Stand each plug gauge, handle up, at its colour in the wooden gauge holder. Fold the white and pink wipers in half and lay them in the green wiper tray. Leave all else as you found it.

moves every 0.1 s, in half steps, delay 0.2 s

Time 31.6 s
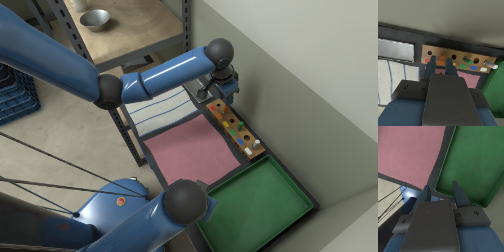C557 R506654286514596524587500451056e432625237 L530650374521597512551500414027e442612350

L446504587
L446506587
L446508587
L446508587
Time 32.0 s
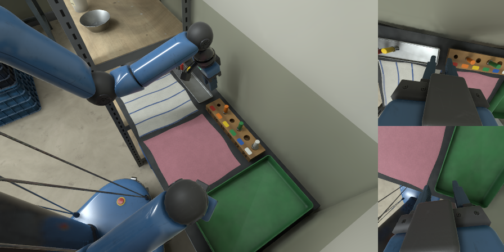C557 R506654286514596524587500451056e432625237 L518651394521597512551500414027e435614356

L446508587
L447508581
L456506567
L470504547
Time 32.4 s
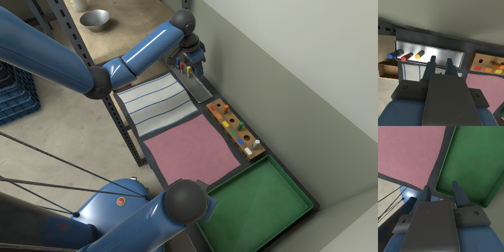C557 R506654286514596524587500451056e432625237 L506652413521597512551500414027e430615362

L485502524
hold
hold
hold
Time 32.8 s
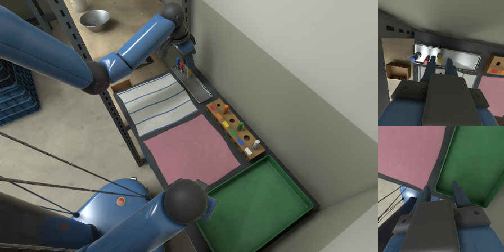C557 R506654286514596523587499451056e432625237 L499654424521597512551500414027e427615366

hold
L500518502
L502538502
L502544502
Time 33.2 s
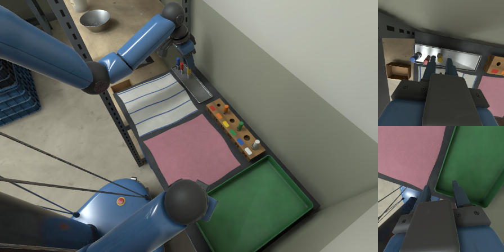C557 R506654286514596524587500451056e432625237 L499654424521597512551500414027e428615366

L500538500
L500522500
L500506500
hold
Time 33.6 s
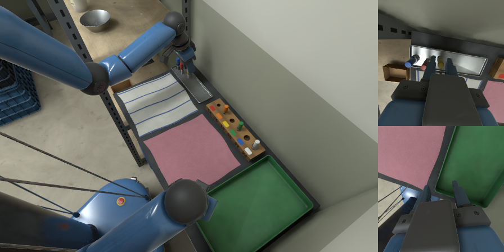C557 R506654286514596523587499451056e432625237 L499662424521597512551500414027e427615366

L500498500500500500481
hold
hold
hold
hold
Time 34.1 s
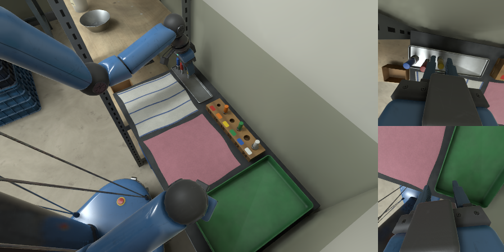C557 R506654286514596524587499451056e432625237 L499663424521597512551500414027e427615366

hold
L498496500
L498472500
L500444498
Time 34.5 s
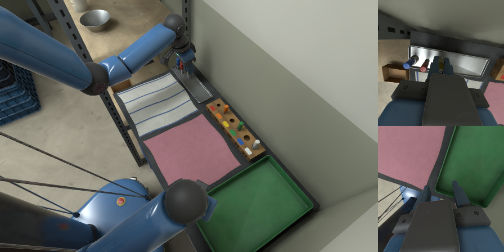C557 R506654286514596524587499451056e432625237 L499663424521597512551500414014e427615366

L505420493
L512412482
L530438453500500500500
L548474424
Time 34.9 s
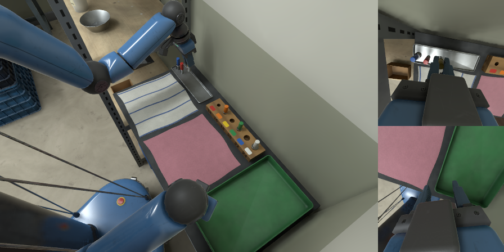C557 R506654286514596523587499451056e432625237 L500650423521597512551500414014e428615366

L557494409
L559498410
L557500409
L557500411
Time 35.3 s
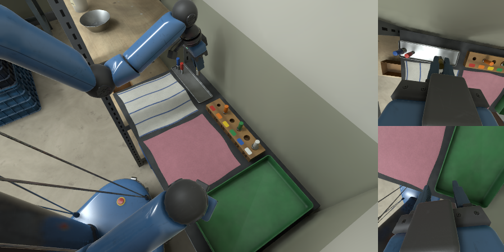C557 R506654286514596523587499451056e432625237 L510644407521597513551500414014e433614362

L557500409
L557498409
L559498410
L557500409
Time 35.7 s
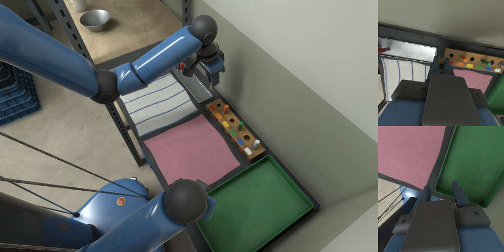C557 R506654286514596523587499451056e432625237 L523644387521597513551500414014e439613355

L554500415
L548506424
L535524446
L518542471
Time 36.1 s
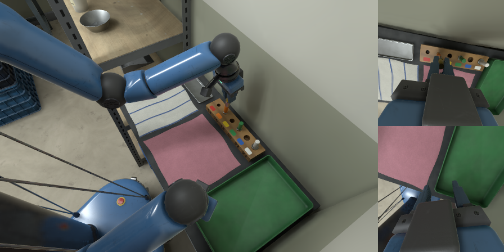C557 R506654286514596523587499451056e432625237 L536645368521597513551500414014e446609348

L506550489
L500548498
L498528500
hold
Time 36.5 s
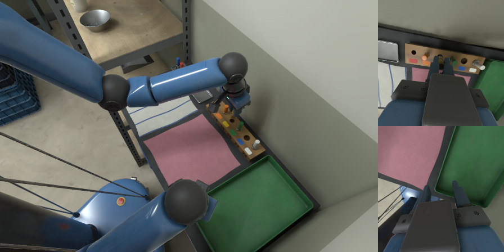C557 R506654286514596523587499451056e432625237 L539654362521597512551500414014e449608345

L500498500
hold
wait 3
L500500500
L502504500
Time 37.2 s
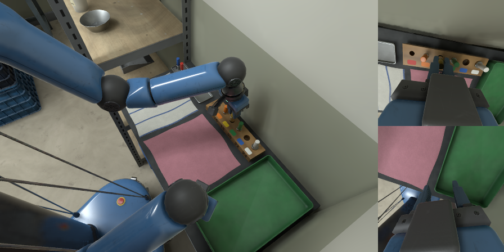C557 R506654286514596523587500451056e432625237 L539656362521597512551500414014e448608345

L502506502
L500508502
L500510500
L498512500
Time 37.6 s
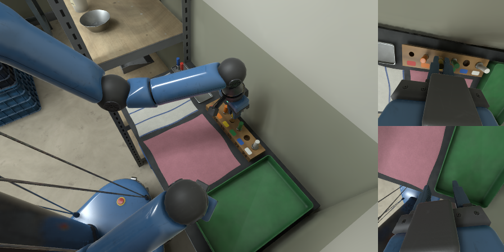C557 R506654286514596524587500451056e432625237 L540657362521597512551500414014e448608345

L500514500
L500510500
L500508500
L500510500
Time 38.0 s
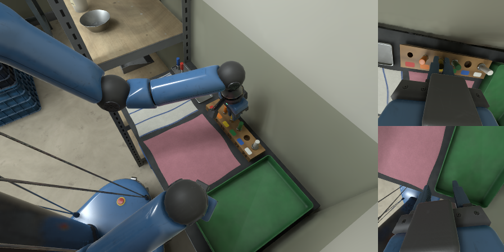C557 R506654286514596524587500451056e432625237 L540660362521597512551500414014e448608345

L500510500
hold
hold
L500500500500500500513
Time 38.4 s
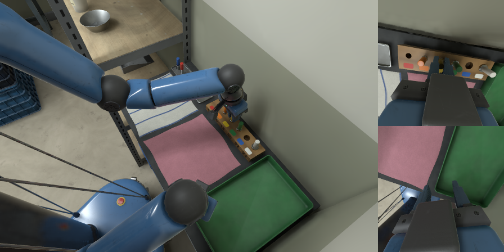C557 R506654286514596524587499451056e432625237 L540662362521597512551500414014e448608345

hold
hold
hold
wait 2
L498498500
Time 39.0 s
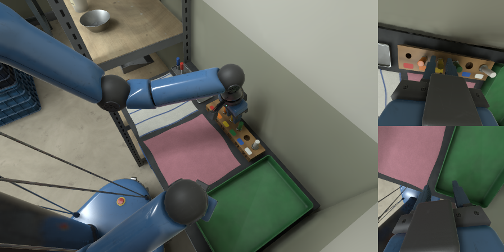C557 R506654286514596524587500451056e432625237 L540662362521597512551500414027e448608345

L498480500
L500456502
L488448520
L468454547
L452470568
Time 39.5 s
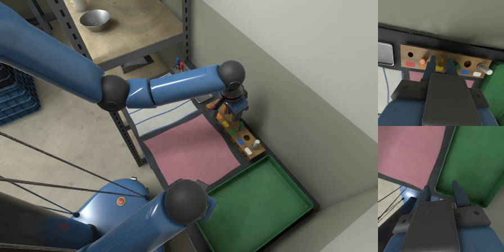C557 R506654286514596524587500451056e432625237 L539658362521597512551500414027e448608345

L443486580
L440494584
L440496584
L440498584
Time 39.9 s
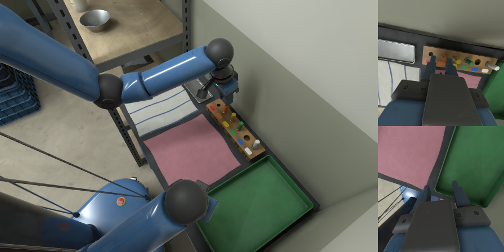C557 R506654286514596524587500451056e432625237 L530650376521597512551500414027e442612350

L440500584
L440502584
L440502584
L440506586
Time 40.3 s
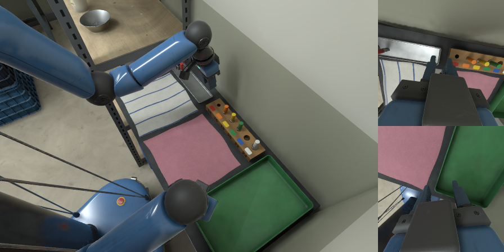C557 R506654286514596524587500451056e432625237 L517650394521597512551500414027e434615356

L442508584
L442510584
L441510582
L449508571
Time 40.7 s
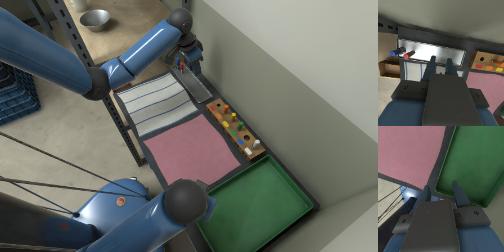C557 R506654286514596524587500451056e432625237 L504651413521597512551499414027e428616362

L460506557
L476504536
L491502513
hold
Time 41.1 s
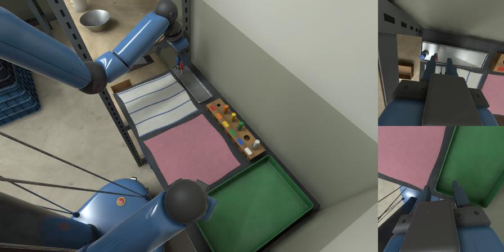C557 R506654286514596524587499451056e432625237 L493653429521597512551500414027e425615368

hold
hold
hold
L500518500
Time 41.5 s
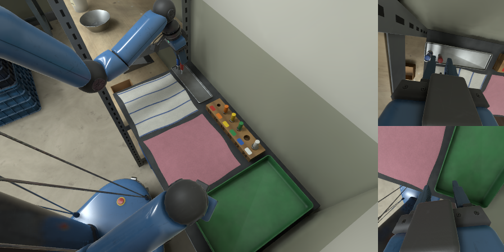C557 R506654286514596524587500451056e432625237 L492654431521597512551500414027e424615368

L500538500
L500544500
L500538500
L500522500
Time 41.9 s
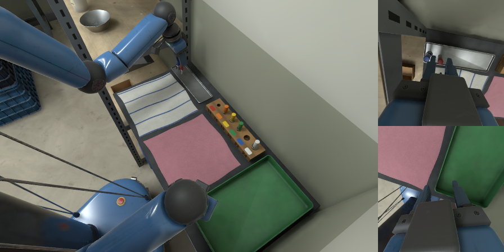C557 R506654286514596524587499451056e432625237 L492658431521597512551500414027e424616368

hold
hold
L500498500500500500481
hold
hold
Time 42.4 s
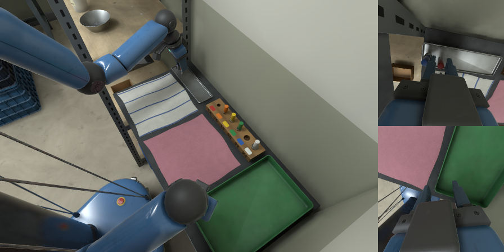C557 R506654286514596524587499451056e432625237 L492663431521597512551500414027e423616367

hold
hold
hold
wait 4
L500496500
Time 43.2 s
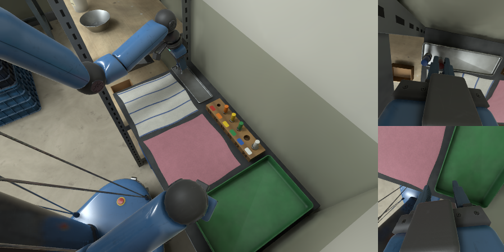C557 R506654286514596524587499451056e432625237 L492663431521597512551500414014e424616367

L500476500500500500494
L503454495
L517446475
L534452454
L548472436
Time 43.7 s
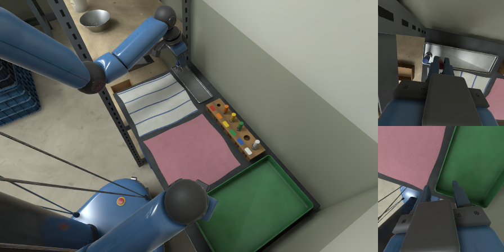C557 R506654286514596523587499451056e432625237 L492658430521597512551500414014e424616367

L556490424
L557500420
L557500420
L557500420
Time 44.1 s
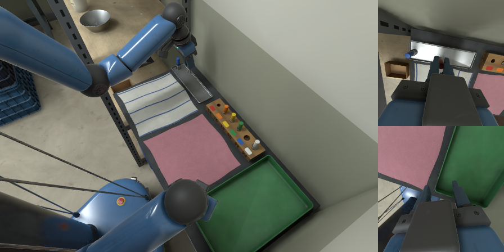C557 R506654286514596523587499451056e432625237 L502651417521597513551500414014e428616363

L559498420
L557500420
L557500420
L556498426
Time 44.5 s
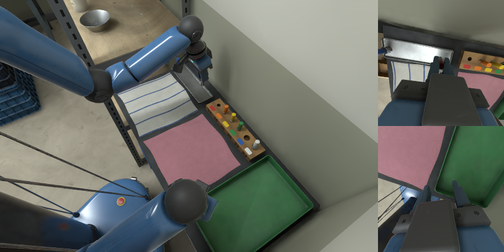C557 R506654286514596523587499451056e432625237 L515652399521597513551500414014e433615358

L548502434
L529518457
L514528480
L503522495
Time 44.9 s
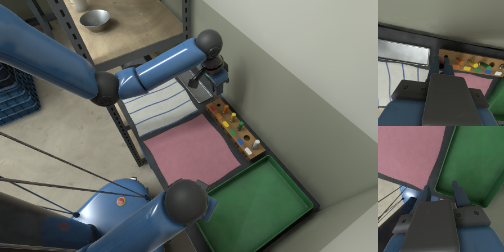C557 R506654286514596523587499451056e432625237 L526652383520597513551500414014e440612352

hold
hold
hold
hold
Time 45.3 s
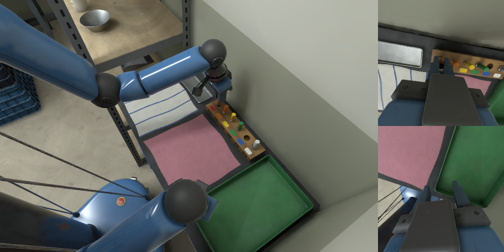C557 R506654286514596523587499451056e432625237 L528656380521597512551500414014e440612351

hold
hold
L495498503
L493498505
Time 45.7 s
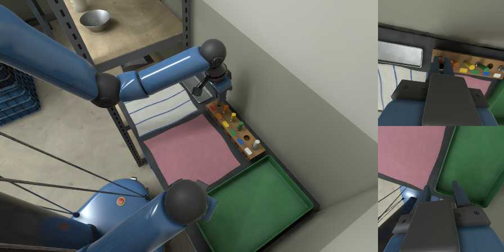C557 R506654286514596524587500451056e432625237 L528656380521597512551500414014e440612351

L495500505
L498500502
hold
hold
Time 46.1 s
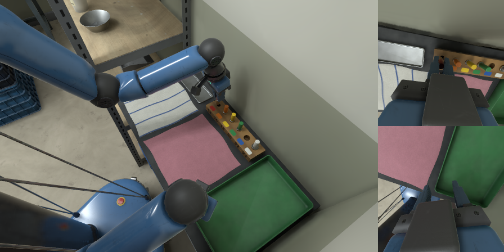C557 R506654286514596524587499451056e432625237 L527656381521597512551500414014e439613352

L500498500
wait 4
L504502499
L506506499
L504508499
L500510500
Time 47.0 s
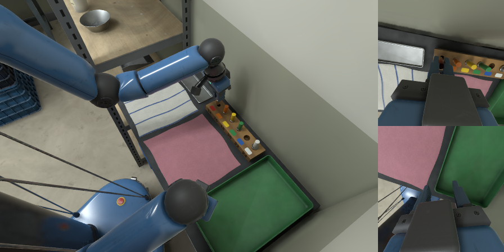C557 R506654286514596524587499451056e432625237 L528656381521597512551500414014e440613352

L500510500
L498514500
L498518500
L500500500
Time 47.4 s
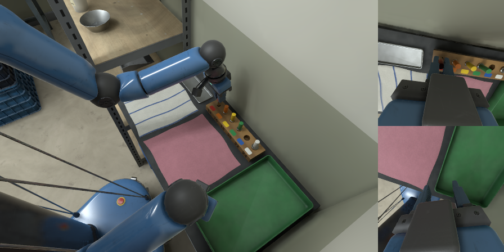C557 R506654286514596524587499451056e432625237 L528658381521597512551500414014e440612352

hold
hold
hold
hold
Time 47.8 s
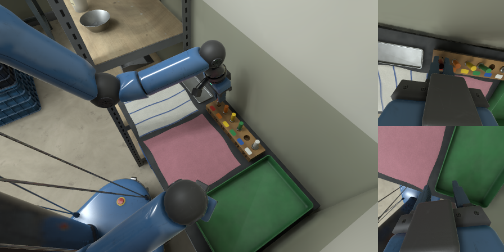C557 R506654286514596523587500451056e432625237 L528658381521597512551500414014e440612352

hold
L500496500
L500492500
hold
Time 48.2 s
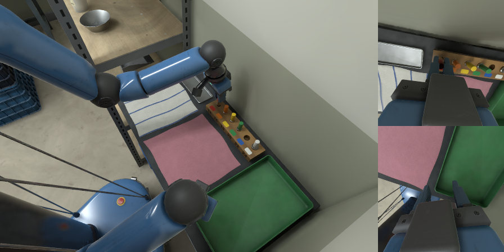C557 R506654286514596524587499451056e432625237 L528658381521597512551500414014e440612352

hold
hold
hold
hold
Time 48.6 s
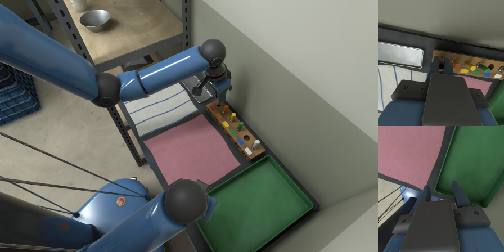C557 R506654286514596524587499451056e432625237 L528657381521597512551500414014e440612352

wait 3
L498500502
L495504503
L498508502
L500510500
L500512500
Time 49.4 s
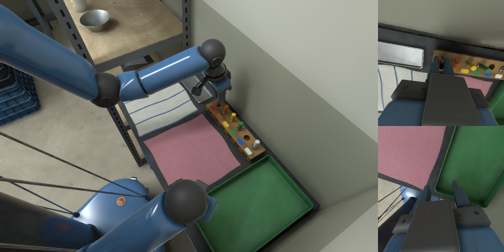C557 R506654286514596524587500451056e432625237 L528657381521597512551500414014e440613352

L500516500
L500500500
hold
hold
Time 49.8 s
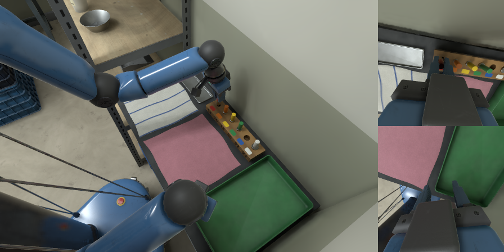C557 R505654286514596524587499451056e432625237 L528658382521597513551500414014e440612352

hold
hold
hold
L500502500
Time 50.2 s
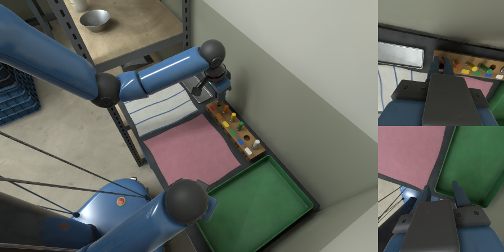C557 R506654286514596523587500451056e432625237 L528658382521597512551500414014e440613352

L500504500
L500506500
hold
L500508500
hold
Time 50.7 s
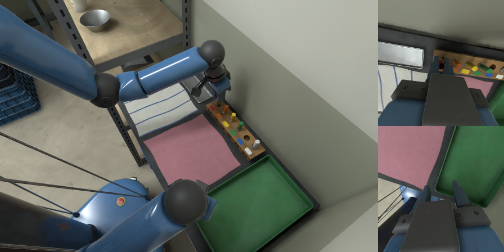C557 R506654286514596524587499451056e432625237 L528658381521597512551500414014e440613352

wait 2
L500508502
hold
L502506502
L504506501
L502508498
hold
L498506498
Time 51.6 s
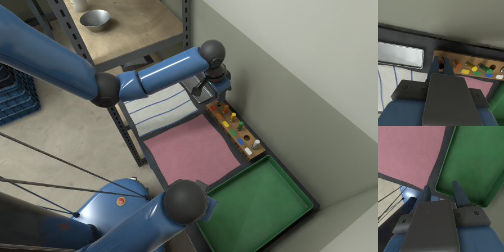C557 R506654286514596524587499451056e432625237 L528658382521597512551500414014e440612352

L496506497
L495508497
hold
L492508498
